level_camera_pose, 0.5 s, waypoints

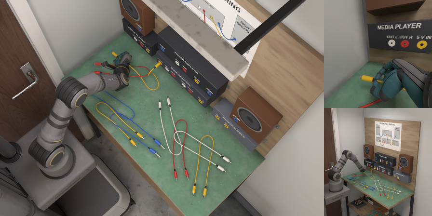R -196 1550 898, -48 68 55, 72 -5 69, 0, tips 15 27 91, 16 41 92, 6 37 53. Base. Camera 1593, 0 92 39, 100 0 0
R451888474452568555572495569000t500500500i500500500m500500500 B500500500

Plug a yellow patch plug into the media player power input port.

R454885472479559578592485536000t502514493i503487490m500501500
